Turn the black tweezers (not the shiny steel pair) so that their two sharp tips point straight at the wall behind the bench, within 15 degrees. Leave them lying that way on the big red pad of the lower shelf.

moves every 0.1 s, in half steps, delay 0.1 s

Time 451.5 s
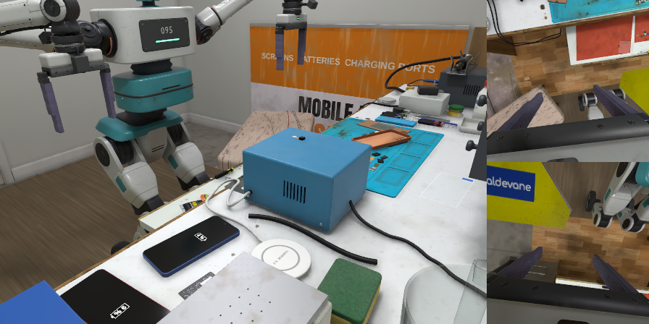C525 R401566458500600500563500578128e327508468 L542553568500600500437500422128e518482640

hold
R500494500 L500494500
R500480500e500482500 L500480500e500482500
R500464500e500464500 L500464500e500464500
R500454500e500458500 L500454500e500456500
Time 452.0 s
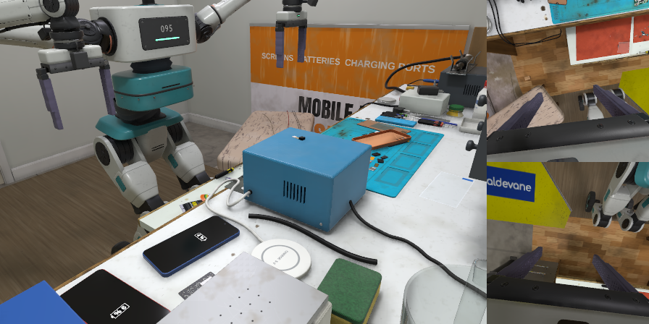C525 R401562457500600500563500578128e327504468 L542548568500600500437500422128e518478640

R500452500e502462498 L500452500e498456500
R500456500e502462498 L500456500e498458500
R500466500e500460500 L500466500e500462500
R500480500e498462502 L500480500e504470499
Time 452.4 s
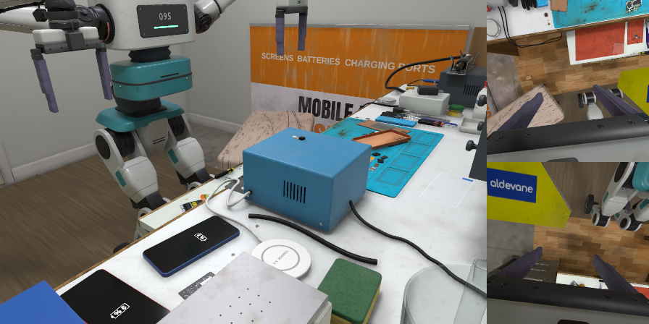C525 R401553457500600500563500578128e327498468 L542539568500600500437500422128e517471640

hold
hold
hold
hold
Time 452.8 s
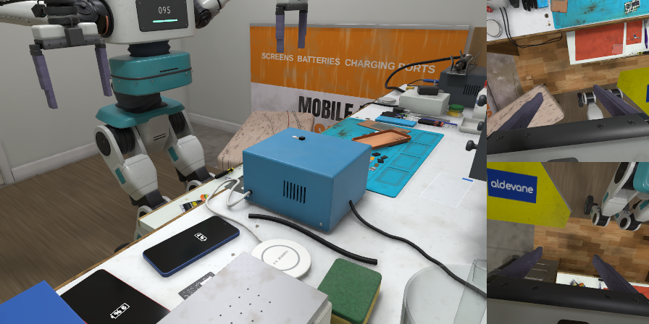C525 R401552457500600500563500578128e327493468 L542538568500600500437500422128e518467640

hold
hold
R505502503502502498500
R511504506503506495500
R518506509505510495500
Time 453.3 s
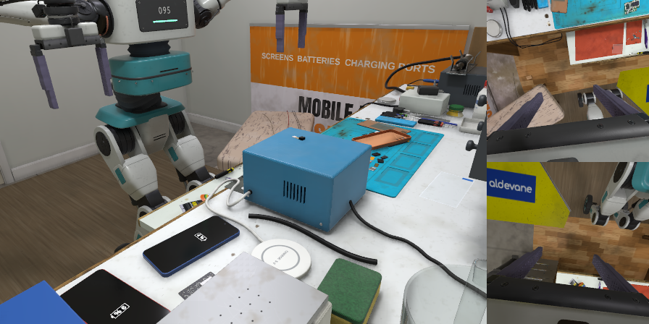C525 R402552458502600501564498576128e327493468 L542538568500600500437500422128e518467640

R525510514509514492500
R532512519510518488500
R538512522514522487500
R545512527516526487500
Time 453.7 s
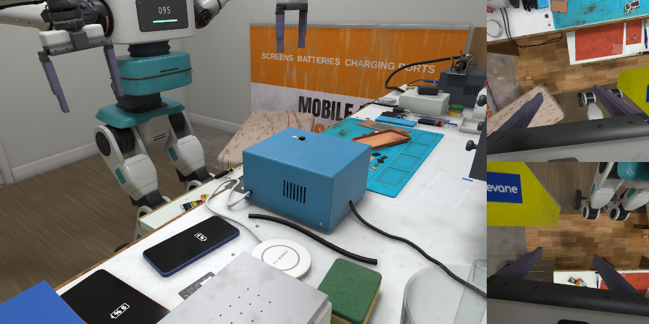C525 R407554461509599507572489568128e327495467 L542538568500600500437500422128e518467640

R552512529520530484500e505516493
R557510535524534484500e503516493
R563506538527538483500e508520490
R570504542534542484500e510522488
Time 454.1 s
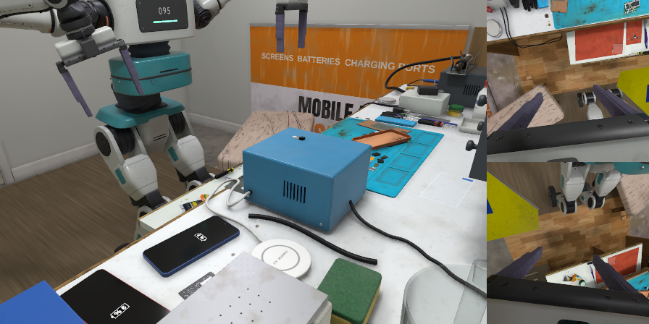C525 R419556468523596519584471546128e329499465 L542538568500600500437500422128e518468640

R573502544538546485500e510520490
R575496544542548486500
R579490545549550489500
R581486545554552493500
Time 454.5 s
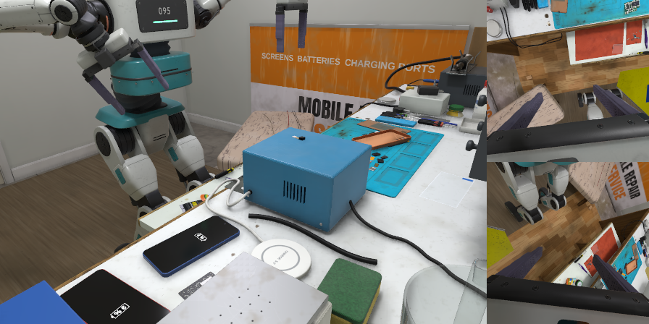C525 R436556478542584535589454502128e332504462 L542538568500600500437500422128e518468640

R581482543558554496500
R582476540563556499500e520520488 Le500500502
R582472536567556502500e522520488
R581470530572554506500e524520486
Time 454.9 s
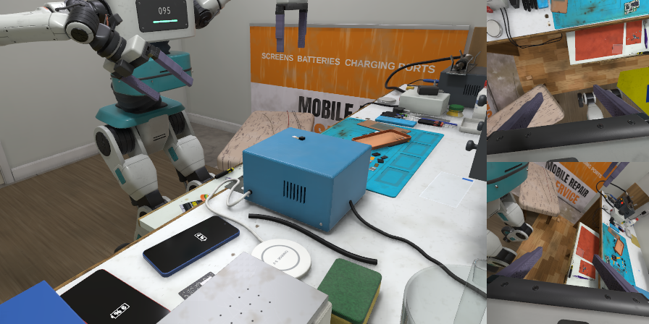C525 R454552487561564547577465447128e337510459 L542538568500600500437500422128e518468640

R578474525579554508500e524520488
R578472517581554512500e526520487
R573474511584552516500e530524489
R570478504586548517500e532524488
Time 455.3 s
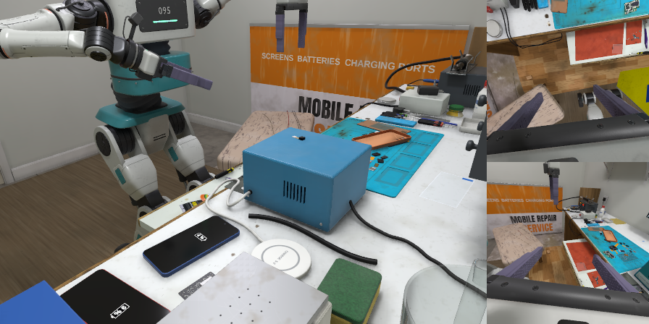C525 R473545492579536549543523413128e345516455 L542538568500600500437500422128e518467640

R566486496591546520500e534522488
R565494490591546522500
R559502488589546523500
R554510482589544523500
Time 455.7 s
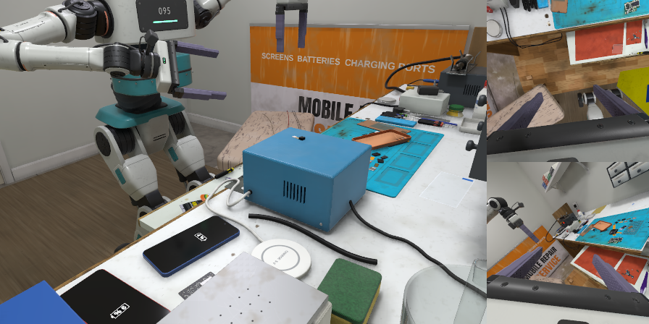C525 R486544490589521540511575435128e351520453 L542538568500600500437500422128e518468640

R547520479589542523500
R543532476587540523500e535518494
R536540475583540522500e537514493
R530546474581540520500e540512495
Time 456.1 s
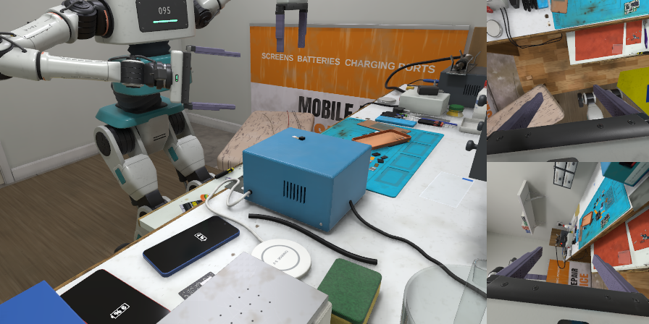C525 R496549485596515522485599499128e359523451 L542538568500600500437500422128e518467640

R524552473578542519500e537506493
R516556473574542517500e540504495
R508558474568540514500e538502495
R502560475563540513500e538502497
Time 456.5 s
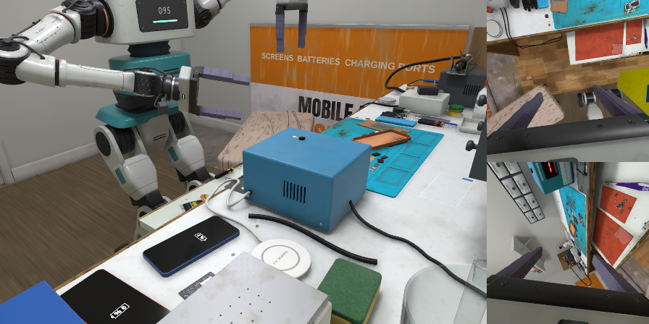C525 R501561480598520501483579559128e368526449 L542538568500600500437500422128e518467640

R497560474559540512500e536502498
R494560475553538511500e534500498
R488556476548538508500e530500499
R484552476541538505500e535498500
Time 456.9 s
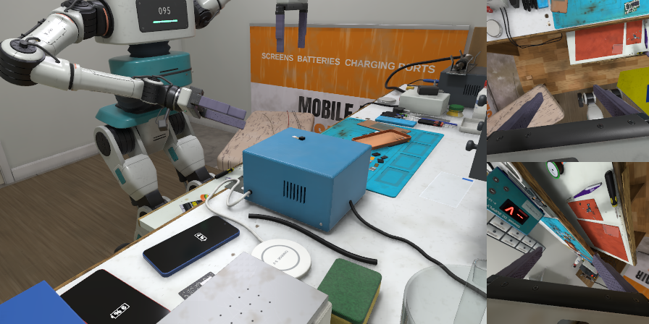C525 R500574474594531484501545589128e376526449 L542538568500600500437500422128e518468640

R482548477537536504500e531500501
R480544479533534504500e526498499
R478538479529530503500e522496500
R478532481522528500500e522496500
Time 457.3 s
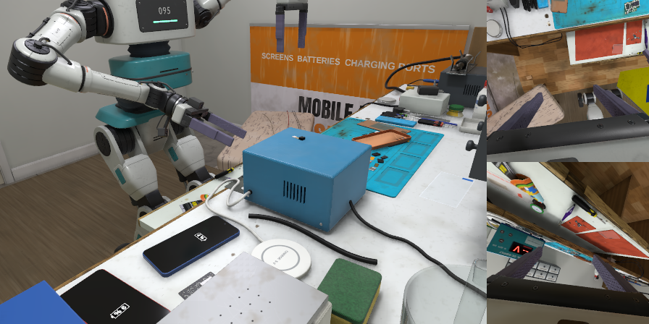C525 R496584469587539469525519595128e382526449 L542538568500600500437500422128e518468640

R480528481518526499500e520498500
R483522485516522499500e518496501
R483520487514520500500e514498502
R484516489510516500500e513498502
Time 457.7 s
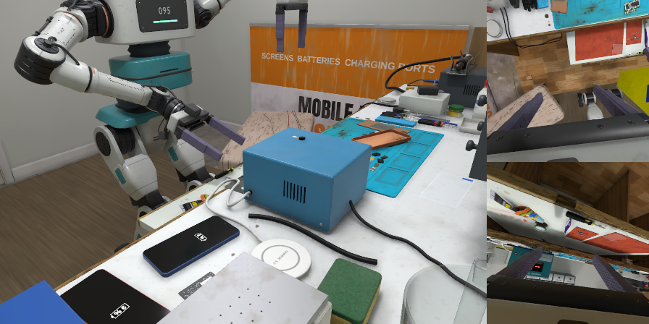C525 R491590465580544459543505590128e386526449 L542538568500600500437500422128e518468640

R488512492506512501500e510498500
R493506493504508499500e506500501
R495504497e502500500
R498502498502502500500
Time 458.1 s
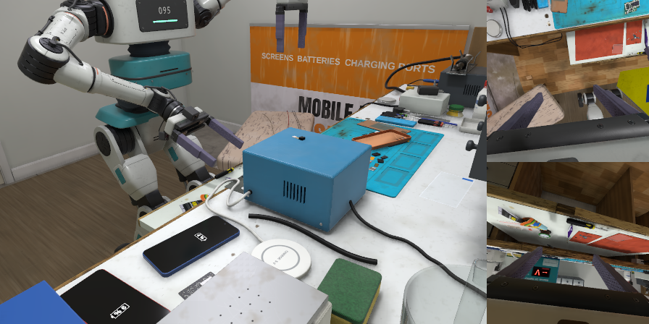C525 R489592464577545455550500586128e388526449 L542538568500600500437500422128e518467640

hold
R500498500500500500500
hold
R500500500500500500460
R500500500500500500460
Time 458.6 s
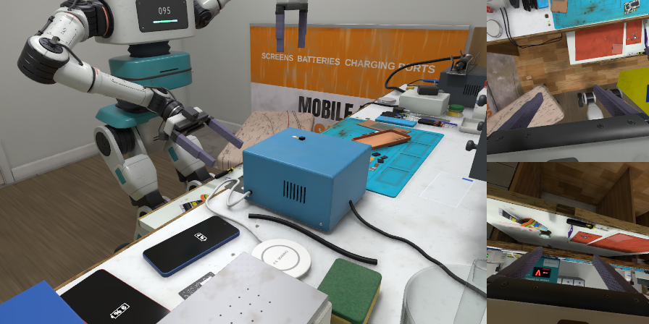C525 R489592464577546455551500586128e388526449 L542538568500600500437500422128e518468640

R502502500498500500460
R511518494495498495500
R520538488494500489460
R522544488494500489460
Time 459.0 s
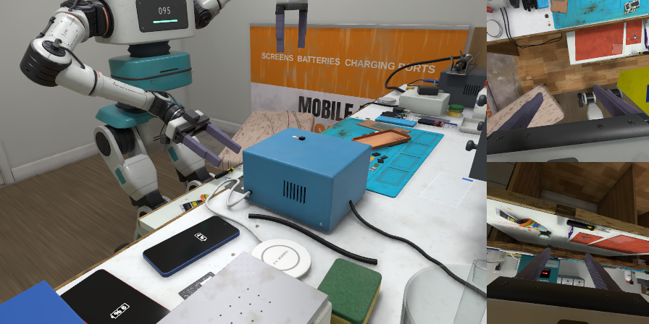C525 R490595463578542454550501586088e389527450 L542538568500600500437500422128e518468640

R518540489497500492460e519528513
R513534492497500496460e516518509
R509530494500500500462e512514508
R508526497500500500500e509512506
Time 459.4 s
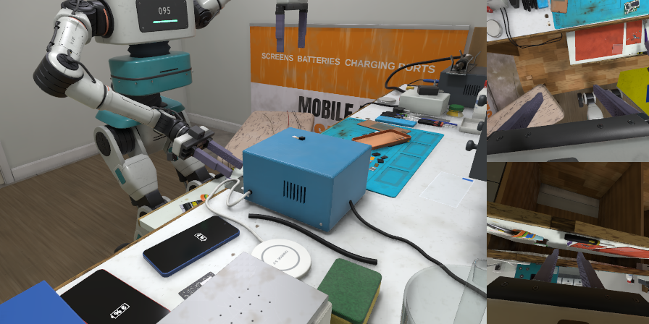C525 R494603460580537453550500586048e393534453 L542538568500600500437500422128e518468640

R506520499
R502512500
hold
R500500500
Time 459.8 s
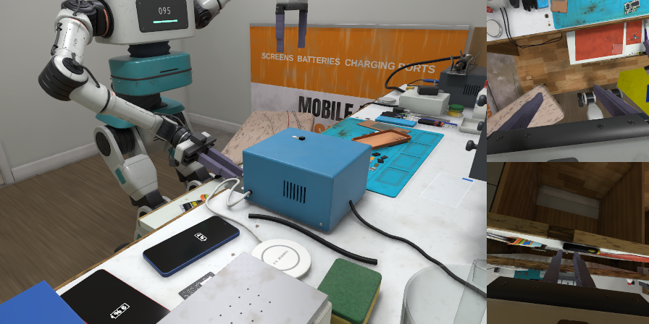C525 R495607460580537453550500586028e394537454 L542538568500600500437500422128e518468640

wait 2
R500504500
R500508500
R500510500502500502500
R500510500
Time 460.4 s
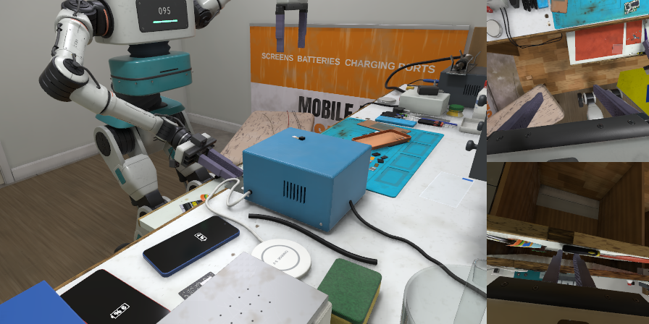C525 R495608460580538453550500586028e395537454 L542538568500600500437500422128e518468640

R500508498500500500500
R500506500
R500504500
hold
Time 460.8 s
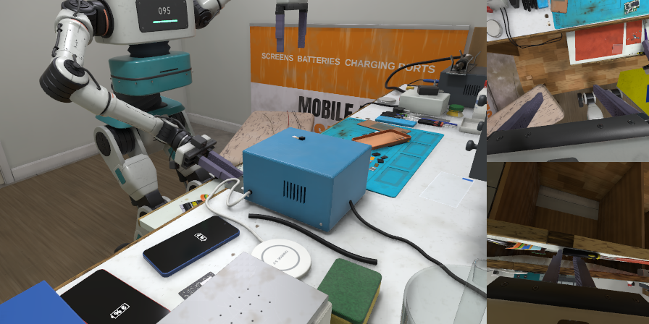C525 R495609460580537453550500586027e395538454 L542538568500600500437500422128e518468640

hold
R500504500500500500473
hold
hold
hold
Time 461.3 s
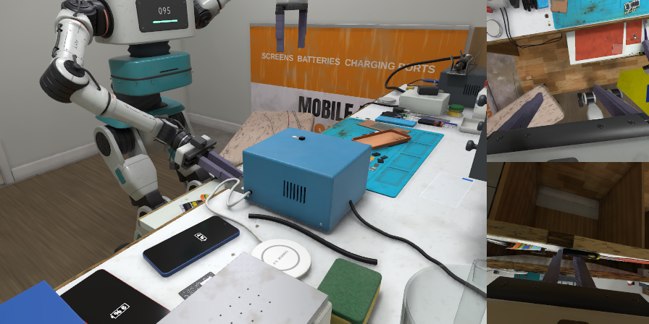C525 R495609460580537453550500586027e395538455 L542538568500600500437500422128e518468640

hold
hold
R500500500
hold
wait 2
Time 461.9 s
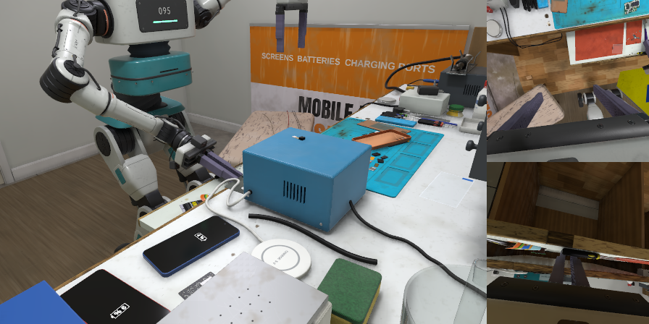C525 R495609460580537453550500586013e395538454 L542538568500600500437500422128e518468640

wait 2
R491486506
R478468512
R465450518
R456442526498498500500e467472484
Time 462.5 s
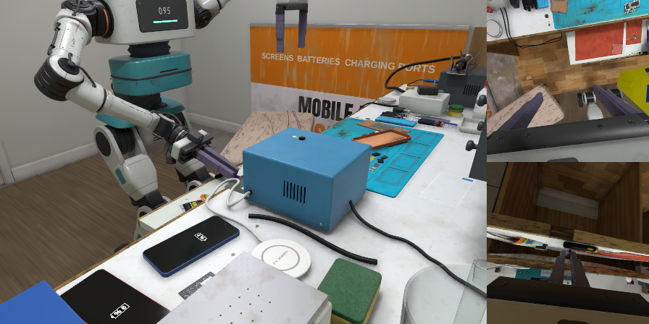C525 R492605462580538453550500586013e392536453 L542538568500600500437500422128e518468640

R459440521485494507500e475464482
R468444516470486515500e487462486
R477452510444474530500e504456489
R483464505423466544500
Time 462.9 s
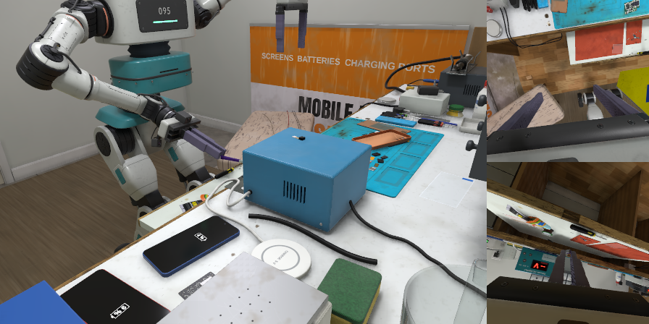C525 R483592466580538454542519589013e386529450 L542538568500600500437500422128e518468640

R488480502415464548500e501484496
R490494502417464545500e482514501
R490500502414464544500e484522503
R490500502411464546500e497518505
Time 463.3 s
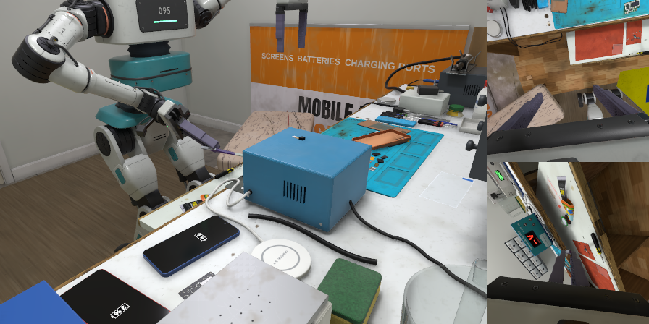C525 R481588467580537452502578563013e386525449 L542538568500600500437500422128e518468640

R492500501407466549500e505516505
R492500501405468549500e507518507
R492502499403470552500e511518506
R492502499405472551500e514518508
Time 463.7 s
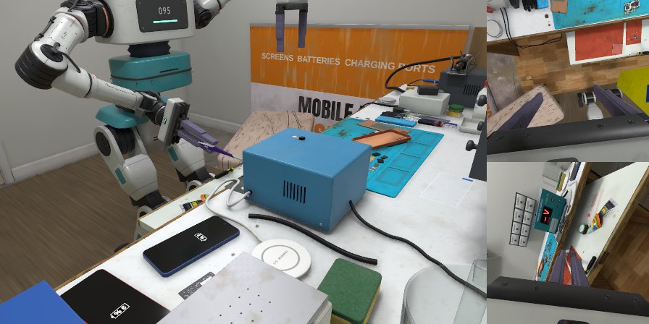C525 R479588467579532448459591494013e386528450 L542538568500600500437500422128e518468640

R494502499409476551500e514520508
R494502499415480549500e510522508
R494502499425482546500e508520509
R494504501434486540500e505520507
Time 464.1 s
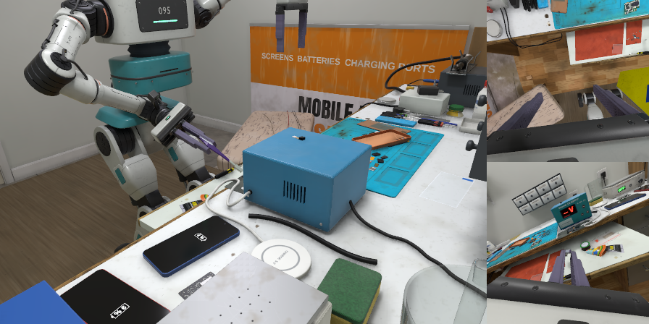C525 R477589467577527442437545437013e389533451 L542538568500600500437500422128e518468640

R492506501447488532500e497524509
R492506503460492525500e497518507
R492508503474496515500
R495514505489498508500
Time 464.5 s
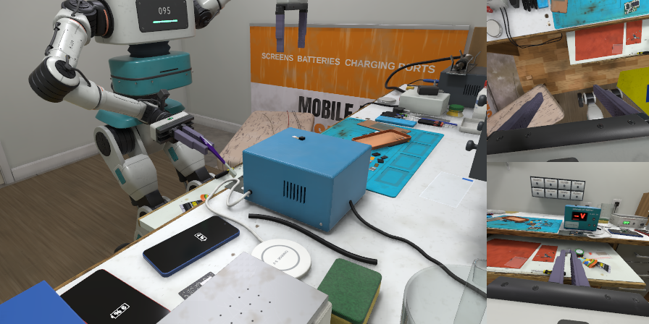C525 R475590468576523439437504423013e389537453 L542538568500600500437500422128e518468640

R493526505496498503500e493520507
R491538506e484534513
R491546506500500500500e491534516
R493548507
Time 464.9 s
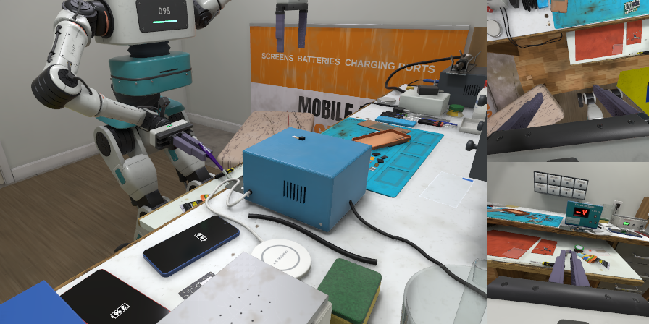C525 R474597469576522439437500422013e388542455 L542538568500600500437500422128e518468640

R495544505
R496536503
R496530503
R496524503
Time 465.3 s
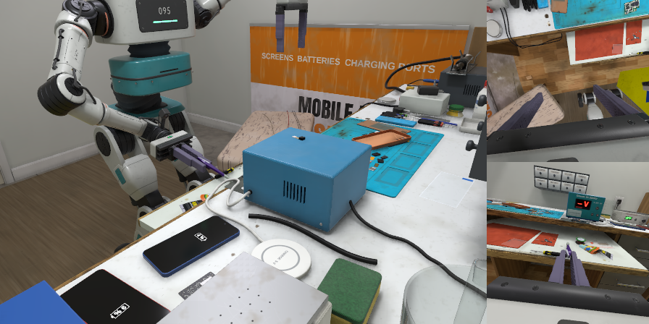C525 R473605470576522439437500422014e389547458 L542538568500600500437500422128e518468640

R496514503
R498504502500500502500
R500500500
hold
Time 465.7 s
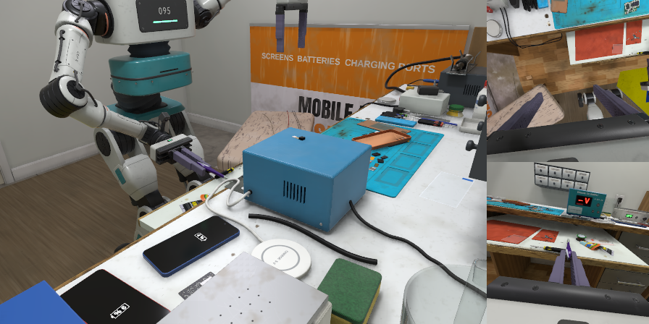C525 R472608470576522439437500422013e389549459 L542538568500600500437500422128e518468640

hold
hold
R514490489502502502500
R532480476502504502500
R554478462503506504500
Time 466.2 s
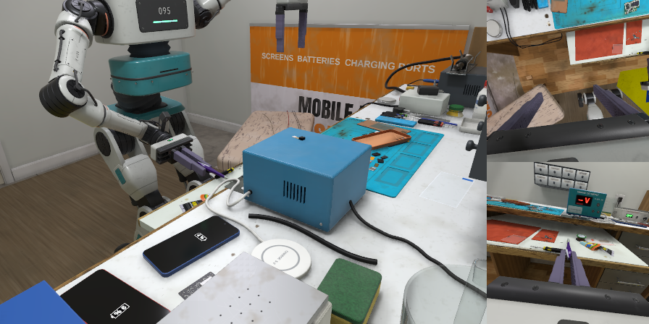C525 R473607469575523439437500422013e389548459 L542538568500600500437500422128e518468640

R570480449503508504500e538478495
R581486439503510504500e544478498
R581494431502510502500e543484503
R577498428502510502500e542488507
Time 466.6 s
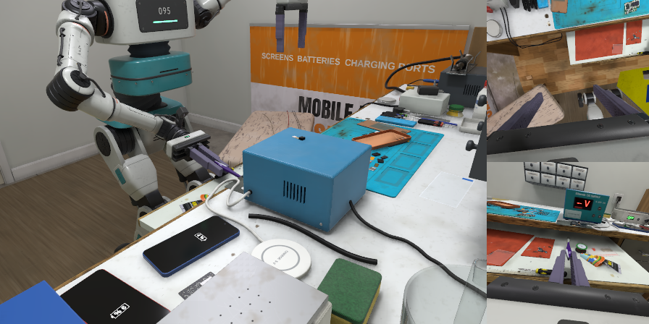C525 R488603458571526434432500427013e396544458 L542538568500600500437500422128e518468640

R574500424500510500500e541492511
R570504423500506500500e537494512
R564506424500502500500e532494511
R559508431497500496500e531504517
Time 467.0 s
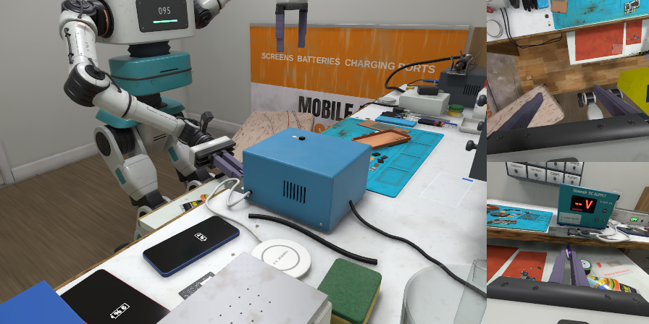C525 R504603441566526430427500432013e406542460 L542538568500600500437500422128e518468640

R554512440493500493500e537516528
R548514449493500493500e538518534
R543512454495500495500e536516532
R534508463
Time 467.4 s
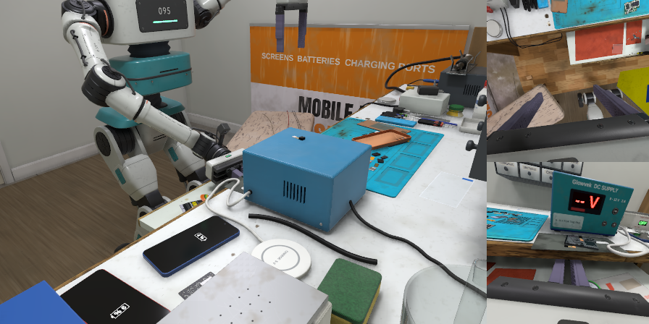C525 R518605426567520428427500432013e416545467 L542538568500600500437500422128e518468640

R529506470498500498500
R524504475
R519502480
R514500485
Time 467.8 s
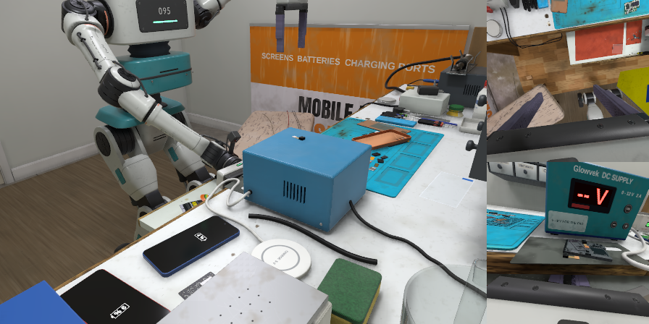C525 R523606420567518428426500432013e420547472 L542538568500600500437500422128e518468640

R508500490500500500500
hold
R502500498
hold
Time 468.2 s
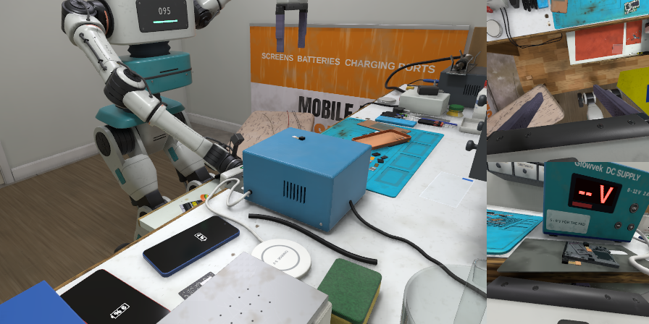C525 R525606418567517428427500432013e422548474 L542538568500600500437500422128e518468640

hold
R501502496502500502500
R501504496505500503500
R499504496505502505500
R497504496
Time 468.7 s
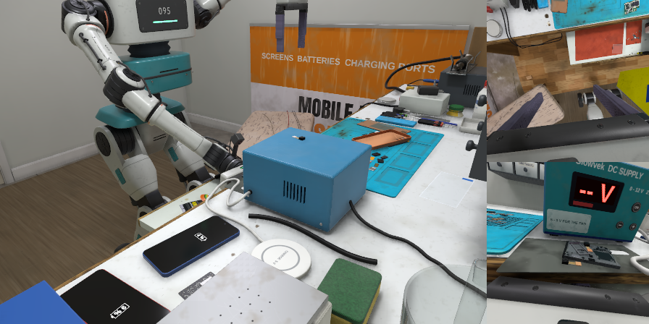C525 R526607418568518429428500431013e422547474 L542538568500600500437500422128e518468640

R496504499505502503500
R490504502505502505500
R487502508505502503500
R484502513505500503500
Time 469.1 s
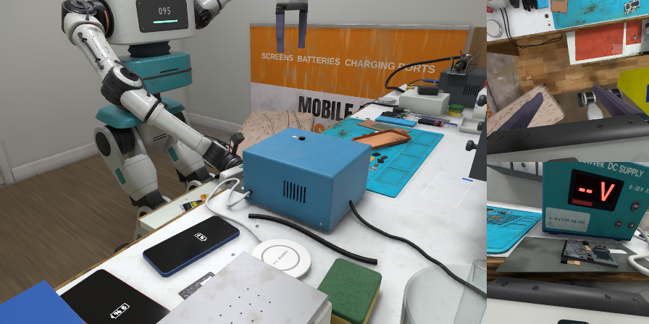C525 R524608418566522428427500432013e421546472 L542538568500600500437500422128e518468640

R480500516505500505500
R476500516505500505500
R476498523507500505500
R474496527507500507500
